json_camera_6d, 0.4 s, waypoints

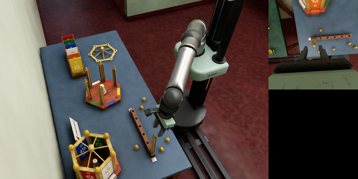R 109 185 1101, -19 69 70, -36 -71 60, 40. Camera 1202, 0 -64 -76
{"arm": {"position": [0.109, 0.185, 1.101], "rotation": [-0.912, 0.142, -0.385, -0.364, -0.712, 0.601], "gripper": 0.040}}

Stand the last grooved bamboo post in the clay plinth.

{"arm": {"position": [0.092, 0.245, 1.161], "rotation": [-0.912, 0.142, -0.385, -0.364, -0.712, 0.601], "gripper": 0.040}}
